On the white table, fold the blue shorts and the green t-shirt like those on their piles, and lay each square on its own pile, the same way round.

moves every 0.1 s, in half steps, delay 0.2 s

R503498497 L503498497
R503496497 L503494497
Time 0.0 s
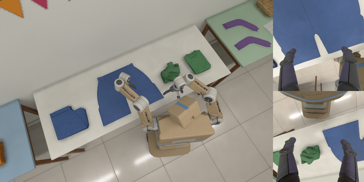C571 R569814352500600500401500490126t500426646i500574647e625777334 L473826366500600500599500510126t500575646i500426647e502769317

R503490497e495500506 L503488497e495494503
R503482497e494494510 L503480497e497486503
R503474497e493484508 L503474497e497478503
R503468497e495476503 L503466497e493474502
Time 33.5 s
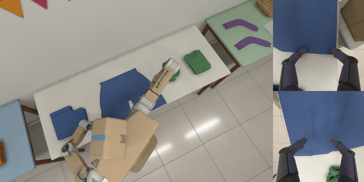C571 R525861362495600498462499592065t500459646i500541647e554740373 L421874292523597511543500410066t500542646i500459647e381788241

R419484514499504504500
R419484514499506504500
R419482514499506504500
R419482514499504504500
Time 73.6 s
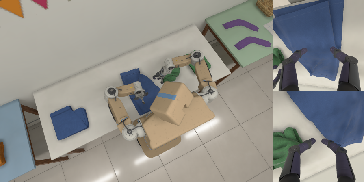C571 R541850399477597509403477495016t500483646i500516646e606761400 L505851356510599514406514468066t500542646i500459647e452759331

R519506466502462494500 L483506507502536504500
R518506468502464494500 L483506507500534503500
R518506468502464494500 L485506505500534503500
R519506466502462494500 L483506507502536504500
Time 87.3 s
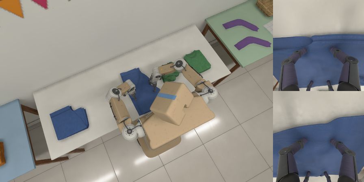C571 R530873387492600496543500410066t500459646i500541646e578769390 L486874366508600504457500590066t500542646i500459646e455766332

R503502497
Rt500499500
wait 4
Rt500505500i500493500 Lt500495500i500508500
Rt500515498i500478497 Lt500485498i500522496
R500504497t500525495i500464491 Lt500475495i500536491
Rt500525494i500465490 Lt500475494i500534490
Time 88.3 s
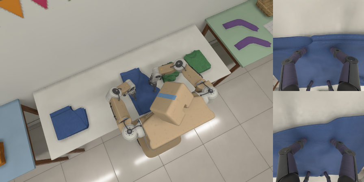C571 R530873387492600496543500410065t500459646i500541646e578770390 L486873366508600503457500590065t500541646i500459647e456766332

Rt500519496i500477493 L501502496t500482496i500521494
Rt500508500i500493500 L501502496t500492500i500505501
R504500495t500503502i500502504 Lt500498502i500497504
Rt500501502i500503504 Lt500499502i500496504
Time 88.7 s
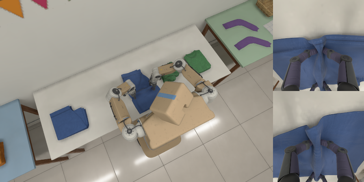C571 R529874387492600496543500410009t500483641i500509639e578770389 L486874366508600504457500590008t500517641i500492639e456766332

R503504497i500503503 L501504496t500500502i500496504
Rt500500501i500503502 L503504497500500500500i500496503
R504504495t500498502i500504502 Lt500502501i500495502
Rt500493502i500509502 L501504496t500508501i500490502
Rt500487502i500516502 Lt500514502i500484503
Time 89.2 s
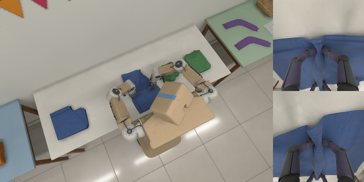C571 R529874387492600497543501410012t500484644i500512644e578770389 L486874366508600504457500590011t500516644i500488644e456766332

R504504495t500485502i500517502 L501502496t500515502i500483502
R504502498t500485502i500517502 Lt500515502i500483502
Rt500487502i500514502 Lt500512502i500485502
Rt500489502i500512502 Lt500510502i500487502
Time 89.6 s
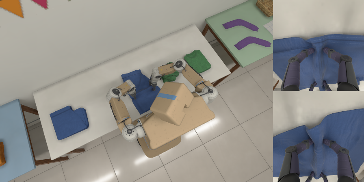C571 R529874387492600496543500410028t500477645i500522645e578770389 L486874366508600504457500590029t500524645i500479645e455766332

R503504497i500510502 Li500488502
Rt500503500i500496500 Lt500499500i500502500
R503504497t500515497i500479495 L500504497t500488497i500518496
Rt500525492i500465488 Lt500479494i500531490
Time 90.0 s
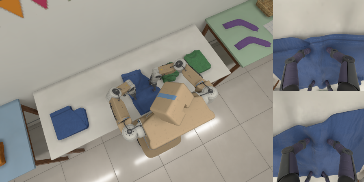C571 R530873387492600496543500410049t500467646i500532646e578770389 L486874366508600504457500590044t500531646i500470646e455766332

R503502497t500526491i500465486 L500502497t500476492i500534487
R503500497t500519493i500475489 Lt500481493i500526489
R503500497t500509499i500490498 L503500497t500490498i500511498
Rt500504501i500497502 Lt500495500i500504501
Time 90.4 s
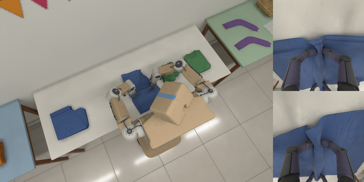C571 R530874387492600496543500410006t500485641i500508639e578770389 L486874366508600504457500590006t500515641i500492639e455766332

R503502497t500502501i500500502 L501502496t500498501i500500502
Rt500501501i500501502 Lt500499501i500498502
Rt500500501i500502502 Lt500500501i500497503
Rt500499502i500502502 L501504498t500500501i500496502
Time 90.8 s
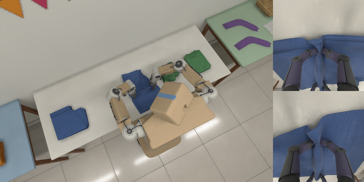C571 R530874387492600496543500410007t500486643i500509642e578770389 L486874366508600504457500590006t500515643i500493642e455766332

Rt500496502i500505502 Lt500503502i500494503
Rt500493503i500509503 Lt500506502i500490503
Rt500492503i500510503 L501502496t500507502i500490503
Rt500491503i500510503 Lt500508503i500490503
R503504497t500491503i500510503 Lt500508503i500490503
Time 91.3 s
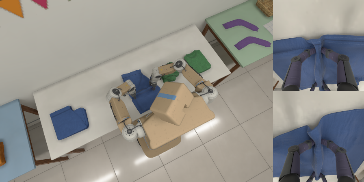C571 R530874387492600496543500410011t500485644i500513644e578770389 L486874366508600504457500590011t500515644i500488644e456766332

R503504497t500491503i500510503 Lt500508503i500490503
Rt500491502 Li500490503
R501504498t500501500i500498500 Lt500499500i500502500
R503504500t500510497i500485495 L500504497t500489497i500516495
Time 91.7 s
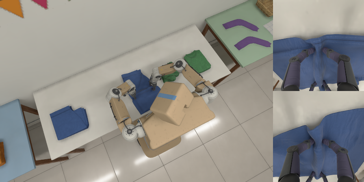C571 R530874387492600496543500410021t500481645i500519646e578770389 L486874366508600504457500590021t500519645i500481645e455766332

R504502498t500519493i500473489 Lt500481492i500528487
R503502497t500522490i500469484 Lt500479491i500530485
Rt500519491i500474486 L501500496t500482491i500526486
R503502497t500518492i500475487 L501500496
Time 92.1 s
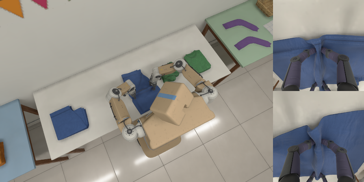C571 R530874387492600496543500410007t500487643i500511643e578770389 L486874366508600504457500590006t500513643i500490643e455766332

R503502497t500517492i500476487 Li500524487
Rt500516493i500476488 L501502496t500483492i500523488
Rt500515493i500477489 Lt500484493i500522489
R503504497t500514494i500479490 L500504497i500521489
Ri500480490 Lt500485494i500520490
Rt500513495i500482492 Lt500486494i500519491
Rt500518492i500475487 L501502496t500482492i500524487
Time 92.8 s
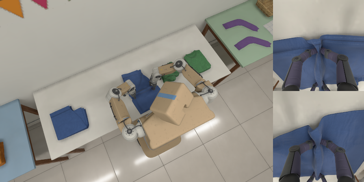C571 R530874387492600496543500410005t500488643i500510643e578770389 L486874366508600504457500590004t500512643i500491643e455766332

R503502497t500519491i500473485 Lt500481491i500525486
Li500526486
Rt500519490i500472484 L501504496
hold
R503504497 Li500526485
Lt500481490
L501502496
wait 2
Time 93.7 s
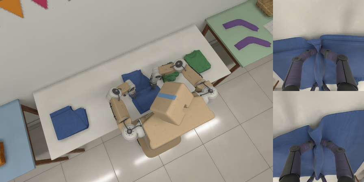C571 R530874387492600496543500410004t500489644i500510644e578770389 L486874366508600504457500590003t500512644i500491643e455766332

R503488497 L501488496
R503474497 L501474496
R503466497 L501466498
R501462496 L501462498
R500462497 L500462497
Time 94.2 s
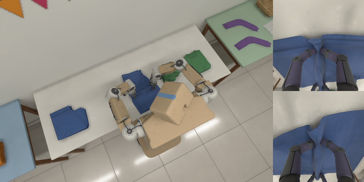C571 R530871387492600496543500410004t500489644i500509644e579768390 L486871366508600504457500590003t500511644i500491643e455764332

R501460498 L500460497
R501448498503500500500 L500448497503500503500
R501436498507498501500 L501434498506500505500
R503430500509500502500 L500430500506498505500
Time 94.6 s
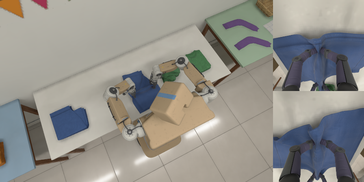C571 R530862387492600496543500410004t500489644i500509644e580763392 L486863366508600504457499590003t500511644i500491643e452759331

R503428500509500502500 L501430498505498507500
R501428498508500499500 L501428498505500507500
R501430498508500499500 L501430498506500505500e504446495
R500428500510500501500 L498428499506500505500i500526485
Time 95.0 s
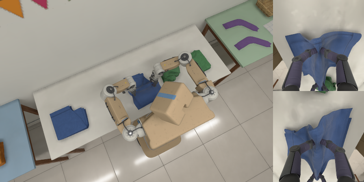C571 R530848387490599503543507410004t500489644i500509644e583753394 L486848366503600509456493590003t500511644i500492643e450749330

R501430498510500501500e500450494 L500430497505500507500
R501432498511500502500t500520490e501448493 L500430500509498508500
R500432500513500503500 L500432503513498509500
R500434503514502505500e501450487 L499436502513500509500
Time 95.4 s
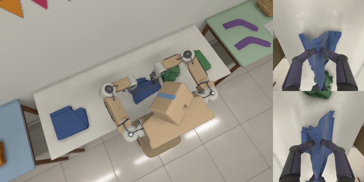C571 R530833388490599511543514411004t500489644i500509643e583743394 L485833366499599514457486589003t500511644i500492643e450737328

R500434503516502503500e499436480 L500434500512500511500
R499434502516500503500e497442479 L500434500512500511500
R499432502516500503500e500440476 L500434503513500509500
R500434500514500505500e502438470 L500434503513498509500t500480490
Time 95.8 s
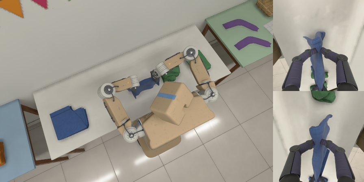C571 R529819389486597522542525413004t500489644i500509643e584730391 L485819367491597524458474587003t500512644i500492643e451727325

R500436500514500505500e505446473 L500434500512498511500
R502434501516500503500e505448470 L500434500512500511500
R500438503514502505500e505446464 L500438503512500508500e522448474
R500460500509502502500e503464476 L500460500509500505500i500526485e519460482
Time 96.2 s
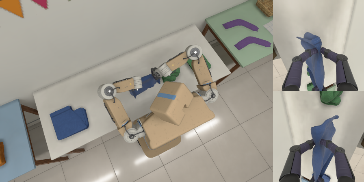C571 R529805390483593532541537416003t500489644i500509643e585717385 L484805368485593534459463584003t500512644i500492643e454717322

R501486498503500500500e499490492 L501484498503500503500e508486494
R500498500 L500498500
hold
hold
